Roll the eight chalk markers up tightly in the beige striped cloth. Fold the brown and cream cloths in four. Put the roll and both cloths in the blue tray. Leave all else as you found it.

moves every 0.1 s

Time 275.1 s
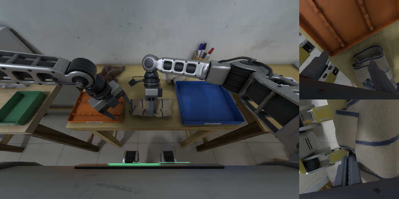C556 R501603298499578437501563578002e567551304 L468598302526597500565483574080e387524284 E500556

L500499506493484493500
L500500506493484493500
L500500507493485493500
L499500507493485494500
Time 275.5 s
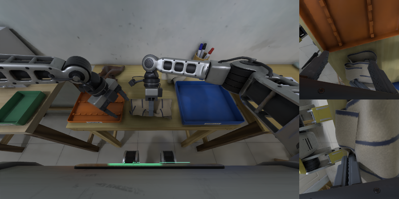C556 R501603298499578437501563578002e567551304 L468597305536593497544486589080e385526280 E500556

L499499507494484493500
L500499507494484493500
L500500507493484493500
L500500508493485493500e496502494
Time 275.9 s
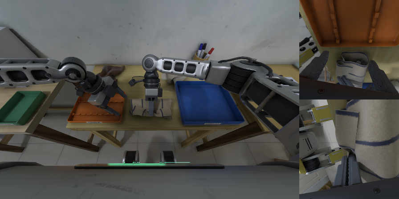C556 R501603298499578437501563578002e567551304 L468597308545589497520492598080e382528277 E500556

L500500507493485493500e496500494
L500500507493485494500
L500500504496490496500
hold
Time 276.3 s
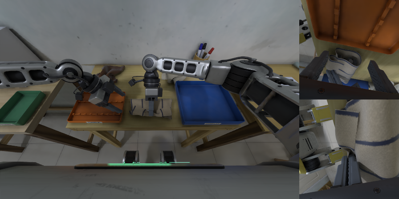C556 R501603298499578437501563578002e567551304 L468597311553585500500500600080e380529275 E500556

hold
hold
hold
R500501500504500501500
R500501500509501502500
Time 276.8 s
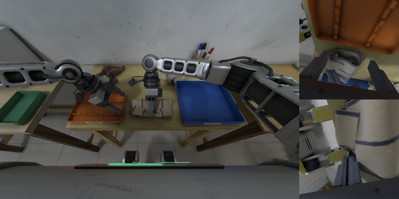C556 R501603298499578437501563578002e568550304 L468597311553585500500500600080e380529274 E500556

R501501500511502503500
R500501500511502503500
R500501500511502503500
R500501500511502503500
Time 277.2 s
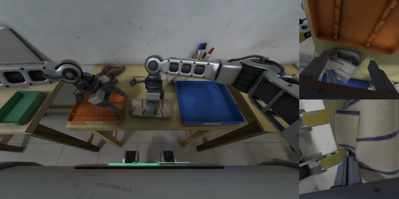C556 R501603298494588453500547588002e573549303 L468597311553585500500500600080e380529274 E500556

R500501500511502503500
R500502500511501503500
R500502500511501504500
R500501500512501504500
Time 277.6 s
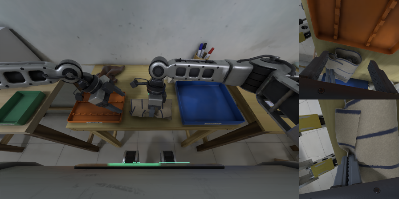C556 R501604298488594468500532595002e578548302 L468597311553585500500500600080e380529274 E500556

R500501500512501504500
R500502500512500503500
R500502500511500503500
R500501500511500504500e508496498
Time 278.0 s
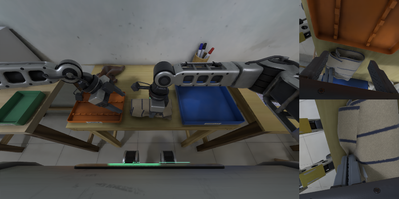C556 R501604298483598485500515599002e582547301 L468597311553585500500500600080e380529274 E500556

R500501500512501504500
R500502501512501504500
R500502501512500504500
R500502500512500503500
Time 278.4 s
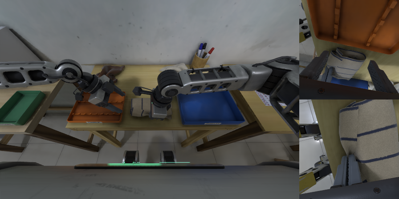C556 R501605299477597503500497600002e585547300 L468597311553585500500500600080e380528274 E500556

R500501500511500503500
R500501500511499503500
R500502501512499504500
R500502501512499504500
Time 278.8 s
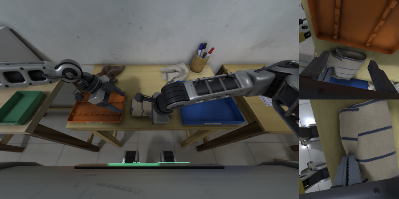C556 R501605299472594519500480598002e587548298 L468597311553585500500500600080e380528274 E500556

R501502501512499503500
R500501501512499503500
R500501500512499504500
R500501500511499504500
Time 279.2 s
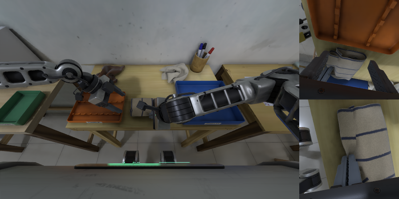C556 R501606299468589533500465594002e589552296 L468597311553585500500500600080e380528274 E500556

R500502501511499503500
R500502501511499503500
R500501501507499502500
hold
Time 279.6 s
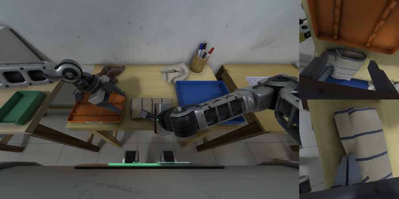C556 R501606299463581546501450587002e591555293 L468597311553585500500500600080e380528274 E500556

R500500500501500500500
hold
hold
hold
hold
